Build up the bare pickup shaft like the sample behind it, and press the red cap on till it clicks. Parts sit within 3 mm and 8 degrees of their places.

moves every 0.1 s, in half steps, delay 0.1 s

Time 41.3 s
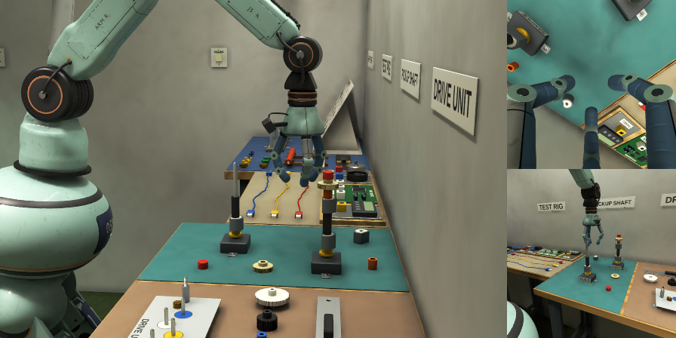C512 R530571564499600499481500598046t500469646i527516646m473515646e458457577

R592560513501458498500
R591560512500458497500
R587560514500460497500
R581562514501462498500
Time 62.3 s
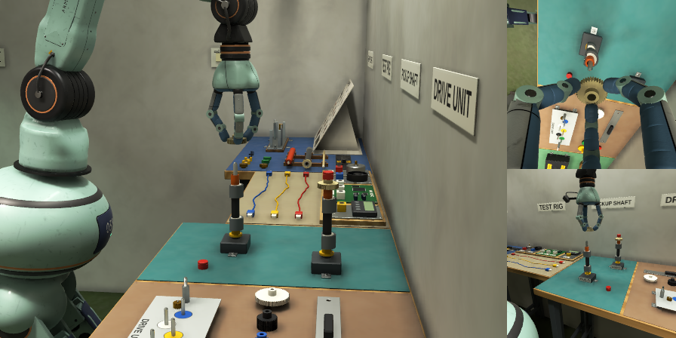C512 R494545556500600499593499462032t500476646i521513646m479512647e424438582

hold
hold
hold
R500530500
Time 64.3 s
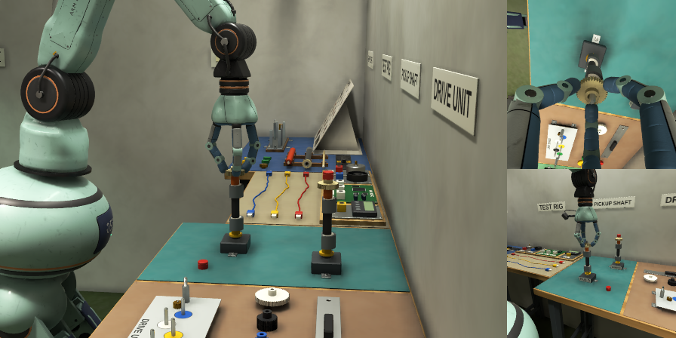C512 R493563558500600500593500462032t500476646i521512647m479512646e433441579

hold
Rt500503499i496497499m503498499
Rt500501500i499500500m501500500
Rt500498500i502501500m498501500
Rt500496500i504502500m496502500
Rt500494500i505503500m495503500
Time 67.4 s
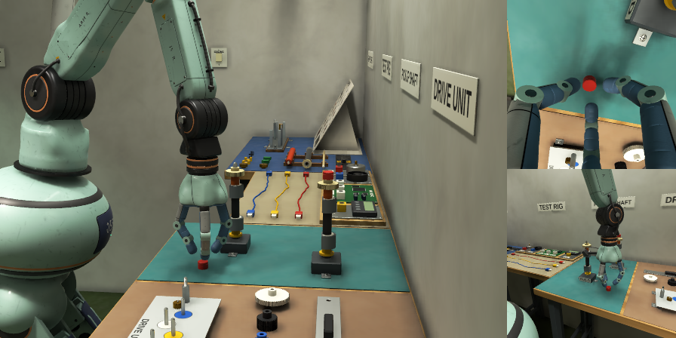C512 R478600530500600499593500462032t500476647i521512646m479512646e452459555

R498516499t500505500i496498500m504498500
R499506502t500505500i496498500m504498500
Rt500505500i496498500m504498500
Rt500505500i496497500m504497500
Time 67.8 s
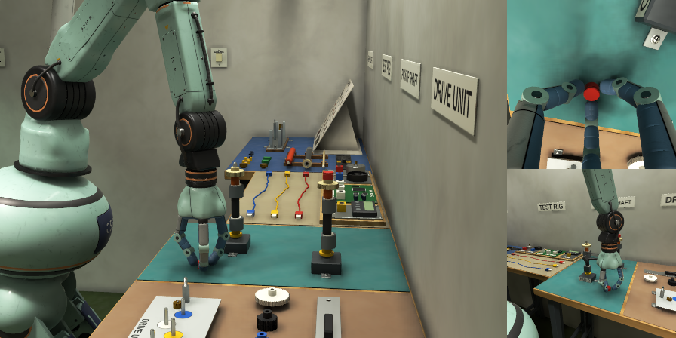C512 R478603530500600500593500462020t500483647i516510646m484510647e454460554

Rt500505500i496497500m504497500
Rt500503498i497498498m503498498
Rt500506496i492495495m508495495
R500500500t500510494i487492492m513492492
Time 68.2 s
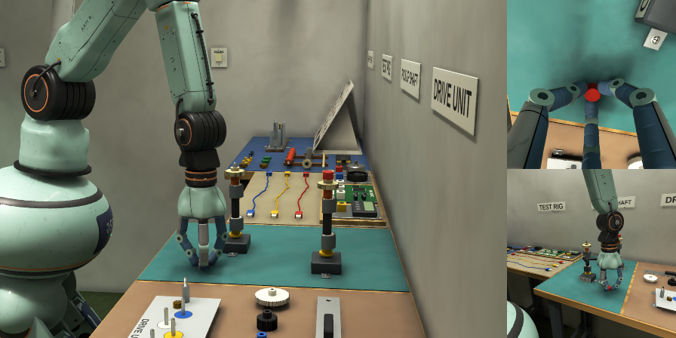C512 R478603530500600499593500462016t500485647i515509647m486508647e454460554

R500490500
R500474500i487493493m513493493
R502442504
R507414511
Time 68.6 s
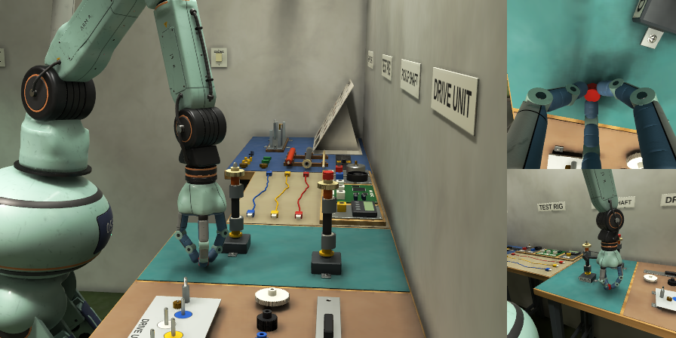C512 R478600530500600500593500462015t500486646i514508646m486508646e452458556

R511400522
R516398531
R521400540
R526402547
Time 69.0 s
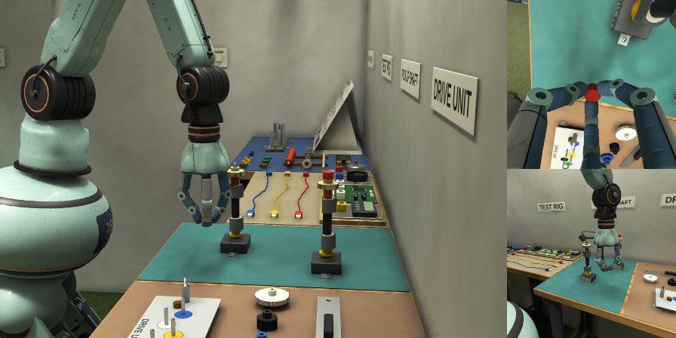C512 R480580534500600499593500462015t500486646i514508646m486508646e440447566

R528406551
R530408552
R531414556
R533426561
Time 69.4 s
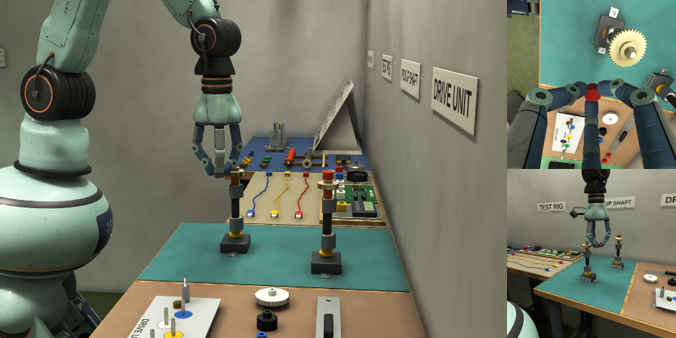C512 R486559545500600499593500462015t500486646i514508646m486508646e428439578

R531458554
R524488543
R514502524
hold
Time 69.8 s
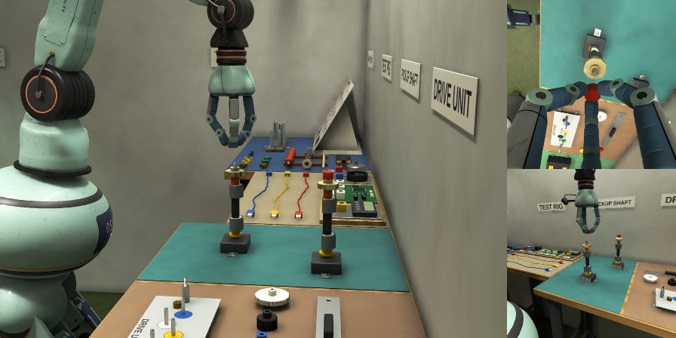C512 R493549558500600499593500462015t500486646i514508646m486508646e425438582

R500500500
hold
R500504500
R498526499
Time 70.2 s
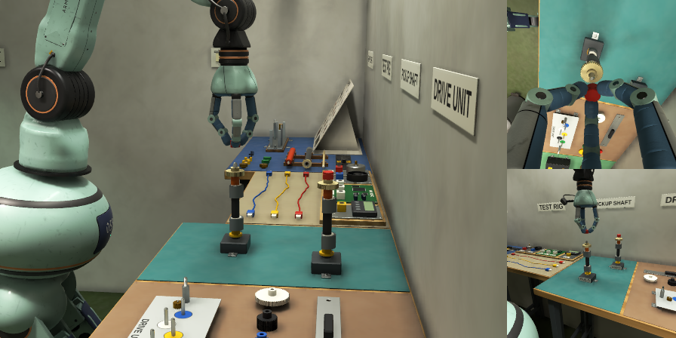C512 R493549558500600500593500462015t500486646i514508646m486508646e425438582

R497544500
R500538500
R500522500
R500512500
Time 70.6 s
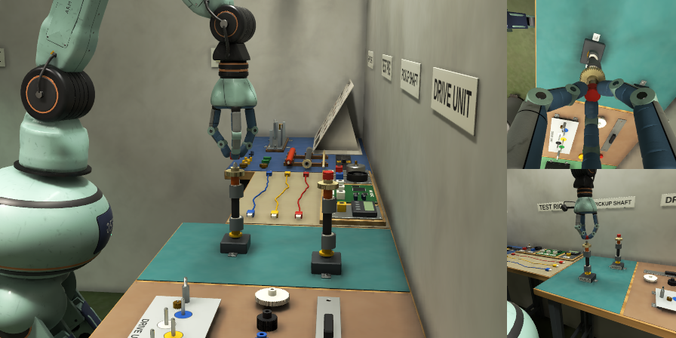C512 R493556558500600500593500462015t500486646i514508646m486508646e428439581

R500512500
R500512500
R500508500
R500504500
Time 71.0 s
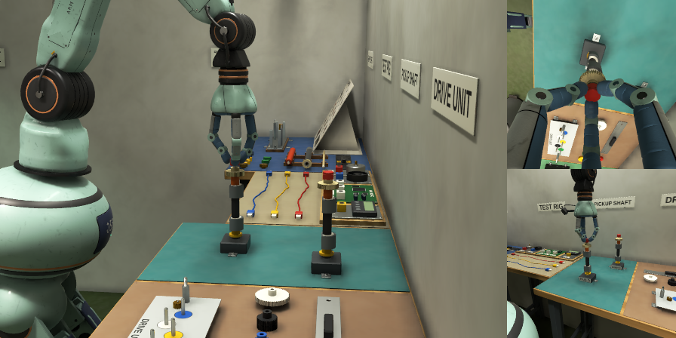C512 R493559558500600500593500462015t500486646i514508646m486508646e430440580

hold
hold
Rt500505498i493497497m507497497
Rt500500501i499500500m500499500
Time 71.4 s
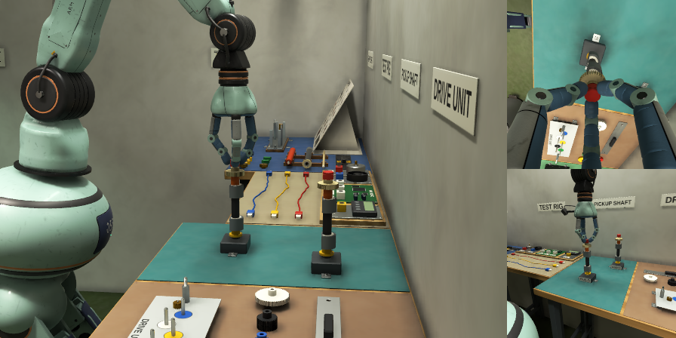C512 R493559558500600500593500462015t500486646i514508646m486508646e430440580

Rt500498500i502501500m498501500
Rt500496500i503502500m497502500
hold
Ri502501500m498501500
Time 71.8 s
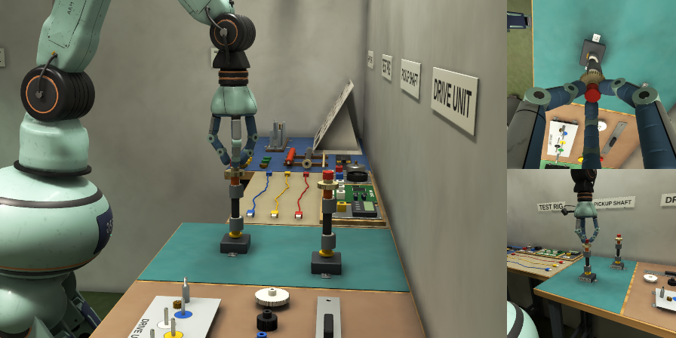C512 R493559558500600500593500462020t500483646i516510646m484509646e430440580

Rt500498500
Rt500498500
R500496500t500498500
R501486498
R501480498m499500500
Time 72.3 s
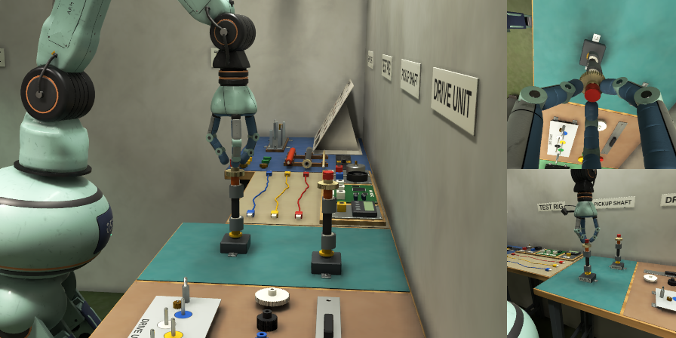C512 R493558558500600500593500462025t500480646i518510646m483510646e429440580

R500482500
R500488500
hold
hold
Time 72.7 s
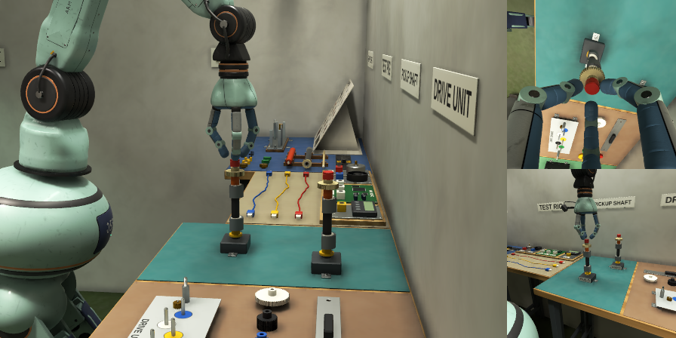C512 R493555558500600500593500462025t500480646i518510646m482510646e428439581

R500500500t500504500i496498500m504498500
hold
Rt500505500i496498500m504498500
Rt500505500i496498500m504498500
Rt500504500i496498500m504498500
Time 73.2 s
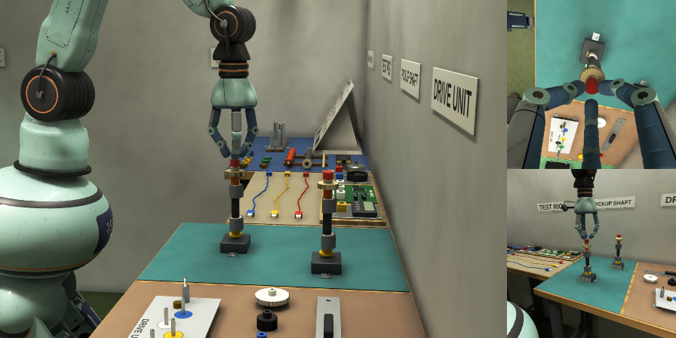C512 R493555558500600500593500462018t500483646i514509646m485508646e428439581

Rt500504500i496498500m504498500
Rt500505500i496497500m504498500
Ri496497500m504498500
Rt500505500i496497500m504498500
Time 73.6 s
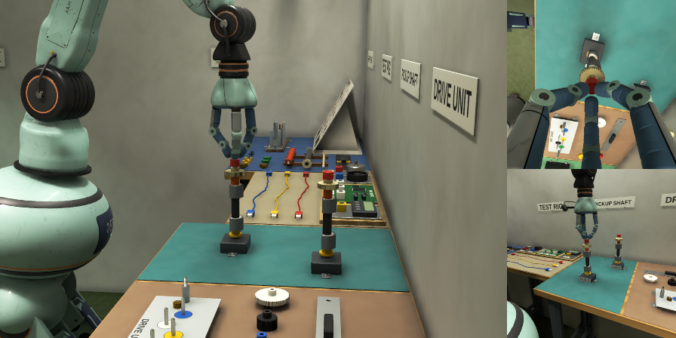C512 R493555558500600500593500462008t500489646i510506647m489506647e428439581

Rt500505500i496497500m504497500
Ri495497500m504497500
R500508500t500502499i497499499m502498499
R500514500t500505497i493496496m506496496
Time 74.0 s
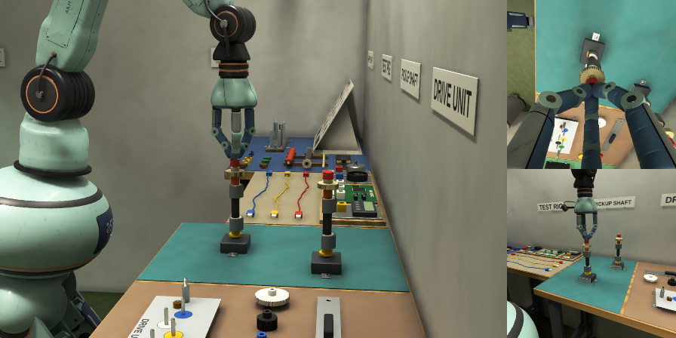C512 R493555558500600500593500462000t500493647i507504648m492504648e428439581

R500520500t500506497
R500526500t500514493i484491490m516491490
R500530500t500521488i475485481m525486481
R501536498t500524485i471483476m529483476
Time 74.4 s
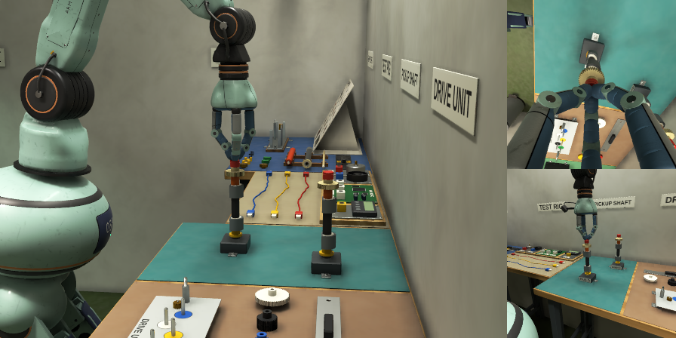C512 R493556558500600500593500462000t500494646i506504646m494504646e429439581

hold
Rt500523485
hold
hold
R503520497t500518489i477486483m522487483
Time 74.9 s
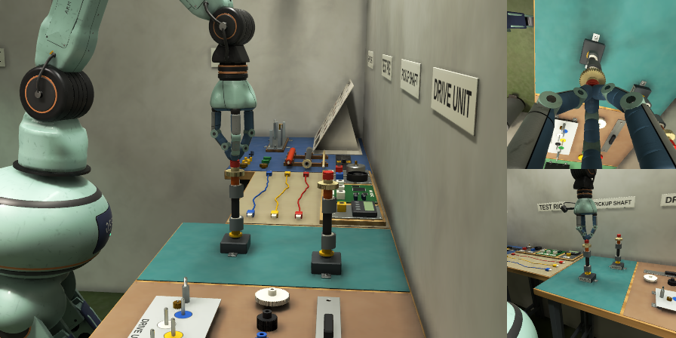C512 R493556558500600500593500462000t500495646i505504646m495504646e429439581

R501508498t500516491i480488486m520488486
R501500498t500509494i487492491m513492491
R501496498t500495499i502500498m499500498
R501496498t500486500i512506500m489506500
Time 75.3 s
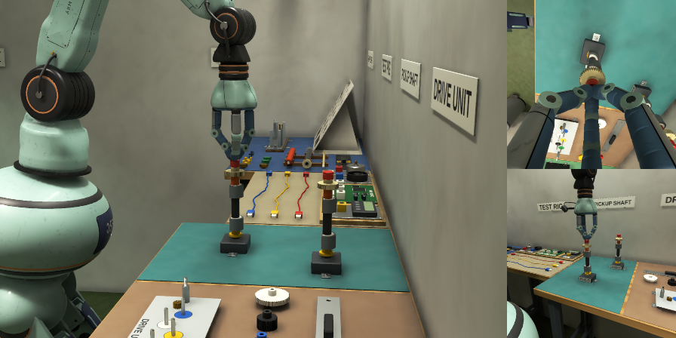C512 R493556558500600500593500462000t500494646i506504646m494504646e428439581

R500496500t500486501i512507501m488507501
hold
R500502500
R500512500
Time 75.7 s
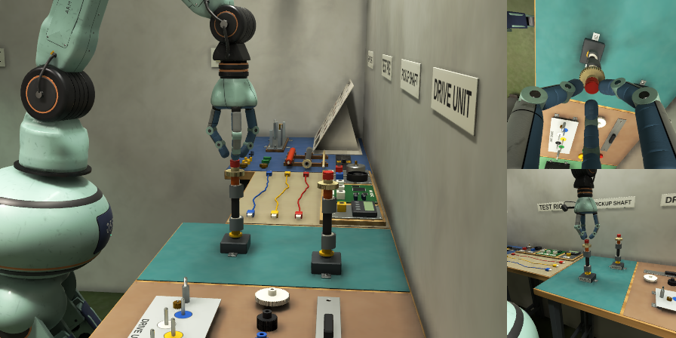C512 R493555558500600500593500462024t500479647i517510647m483510647e428439581

R500520500t500506500i495497500m505497500
R502518501i495497500m505497500
R500512500t500506500i495497500m505497500
R500506500t500501500i499499500
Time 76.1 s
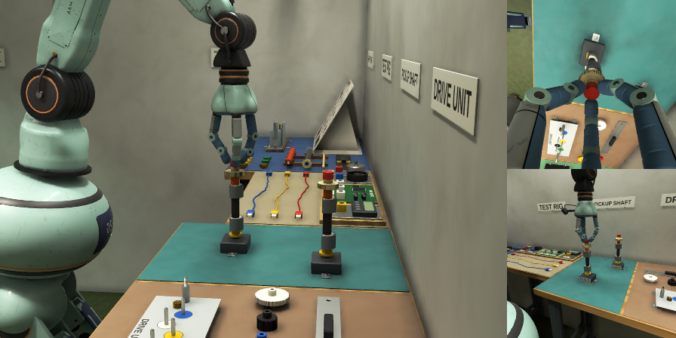C512 R493558558500600500593500462018t500484647i515508647m485508647e430440580

Rt500504498i495497497m505497497
Rt500505497i493496496m507496496
hold
Rm506497497
hold
R500498500
R500496500
hold
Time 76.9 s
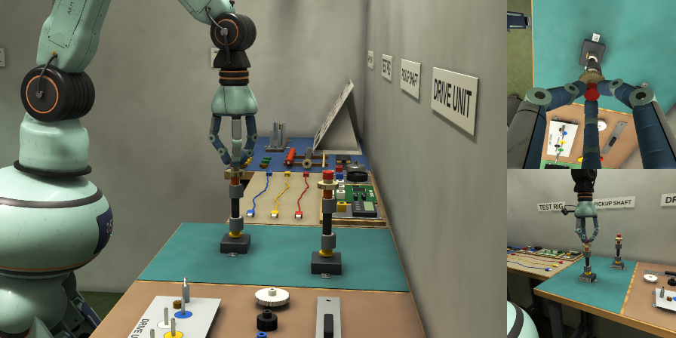C512 R493559558500600500593500462016t500484646i514508647m486508647e430440580

hold
Rt500502499i497498499m503499499
Rt500501500i499500500m501500500
Rt500498500i502501500m498501500
Rt500496500i504502500m496502500
Rt500493499i506503499m494503499
Rm495503500
Rt500497500i503502500m497502500
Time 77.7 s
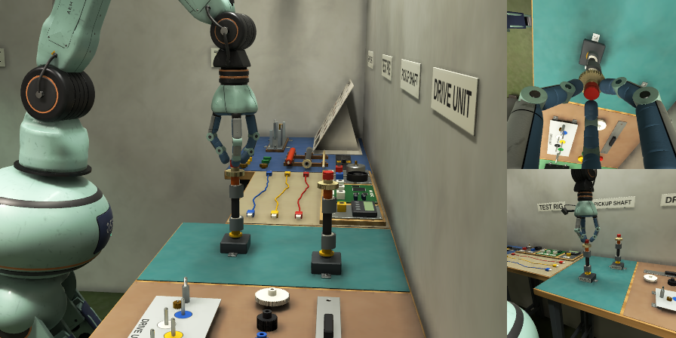C512 R493558558500600500593500462026t500479646i518510647m481510647e430440580

Ri501501500m499501500
R500492500t500493501i506504500m494504500
R500478500t500493500
R494456501
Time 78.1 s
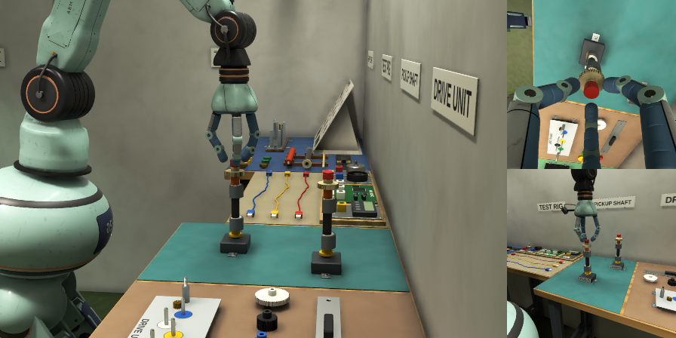C512 R493557558500600500593500462036t500474647i523513647m477513647e429440580

R489430501
R477420502
R465424505
R462438505
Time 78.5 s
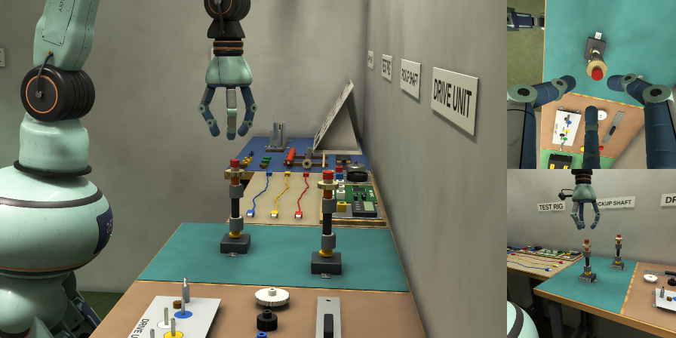C512 R490542558500600500593500462044t500470646i526515647m474515647e420437583

R472460503
R483480502
R494494501
hold
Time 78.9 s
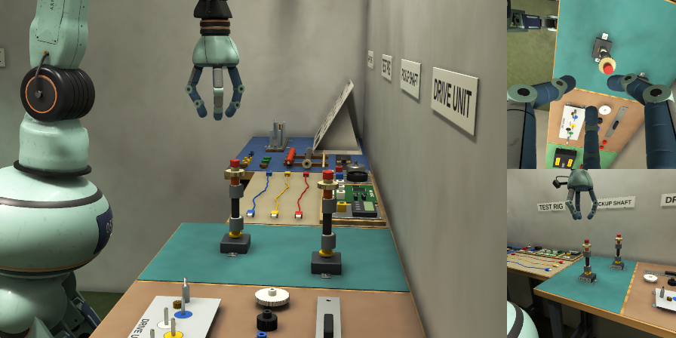C512 R484535559500600500593500462044t500470646i526515647m474515647e410434587

hold
hold
hold
hold
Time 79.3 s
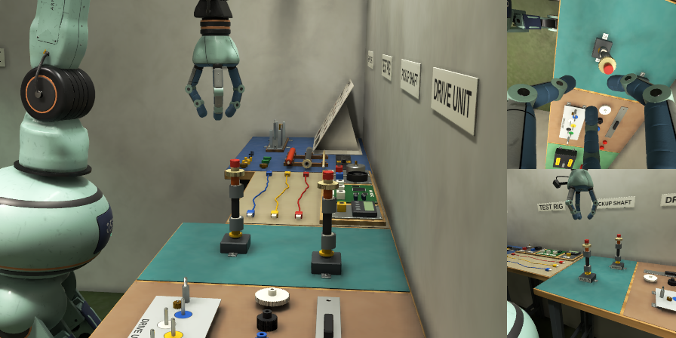C512 R484535559500600500593500462044t500470646i526515647m474515647e411434587

hold
hold
hold
hold
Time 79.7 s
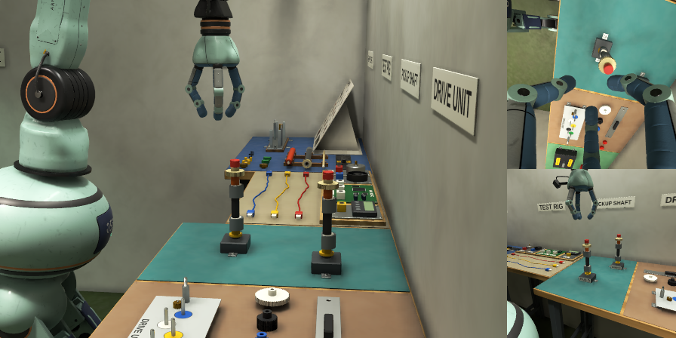C512 R484535559500600500593500462044t500470646i526515647m474515647e411434587

done
